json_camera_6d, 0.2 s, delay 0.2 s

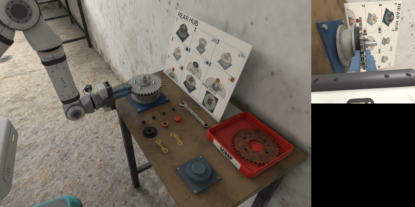R -107 -58 892, 87 -34 34, -5 -76 -65, 11. Base. Camera 605, -4 -76 -65
{"arm": {"position": [-0.107, -0.058, 0.892], "rotation": [-0.484, -0.549, 0.681, -0.046, -0.761, -0.647], "gripper": 0.011}, "base": [0.000, 0.000, 0.000]}

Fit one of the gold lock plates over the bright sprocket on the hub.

{"arm": {"position": [-0.131, -0.047, 0.872], "rotation": [-0.481, -0.543, 0.689, 0.026, -0.794, -0.607], "gripper": 0.014}, "base": [0.000, 0.000, 0.000]}
